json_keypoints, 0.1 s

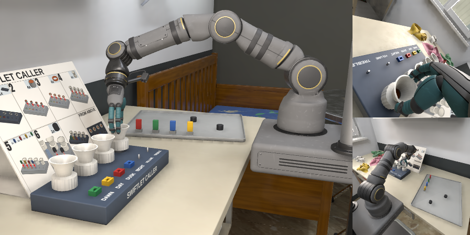R 540 212 109, 0 -1 -100, -25 97 -1, 51, tips 13 6 104, 21 69 105, 5 69 105. Base. Camera 68 1139 395, 30 -92 -24, -95 -31 1
{"arm": {"points": [540.0, 212.8, 229.5, 548.3, 177.8, 109.6, 530.9, 246.4, 109.3], "thumb": [12.5, 5.6, 104.5], "index": [20.7, 69.2, 105.4], "middle": [5.5, 68.8, 104.8]}, "base": [0.0, 0.0, 0.000]}

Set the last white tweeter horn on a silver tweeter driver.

{"arm": {"points": [539.6, 210.5, 230.0, 531.5, 184.0, 110.0, 547.6, 237.4, 110.1], "thumb": [13.5, 14.6, 104.4], "index": [19.8, 64.0, 105.2], "middle": [5.3, 65.0, 104.2]}}
